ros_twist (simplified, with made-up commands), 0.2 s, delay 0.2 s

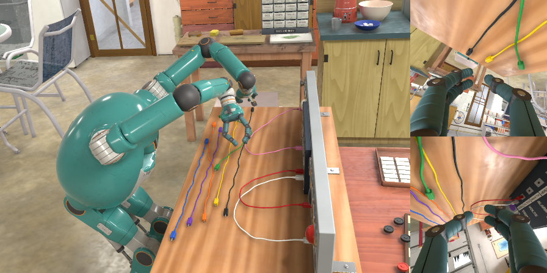R 517 7 927, 36 -63 -69, 93 21 30, 20, tips 0 -19 145, 12 18 147, -12 18 147. L 468 408 922, -19 72 -67, -83 -48 -28, 20, tips 0 19 145, 12 -18 146, -12 -18 146. Base. Camera 800 -1381 1717, -25 84 -47, 97 24 -8

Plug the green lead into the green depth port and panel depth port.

right_twist: {linear: {x: -0.080, y: -0.032, z: -0.018}, angular: {x: -0.02, y: 0.03, z: -0.44}}
right_gripper: {position: 0.019}
right_thumb: {thumb_x: 0.000, thumb_y: 0.000, thumb_z: 0.000}
right_index: {index_x: 0.000, index_y: 0.000, index_z: 0.000}
right_middle: {middle_x: 0.000, middle_y: 0.000, middle_z: 0.000}
left_twist: {linear: {x: -0.091, y: -0.008, z: -0.013}, angular: {x: 0.00, y: -0.02, z: 0.68}}
left_gripper: {position: 0.020}
left_thumb: {thumb_x: 0.000, thumb_y: 0.000, thumb_z: 0.000}
left_index: {index_x: 0.000, index_y: 0.000, index_z: 0.000}
left_middle: {middle_x: 0.000, middle_y: 0.000, middle_z: 0.000}
cmd_vel: {linear: {x: 0.000, y: 0.000}, angular: {z: 0.00}}
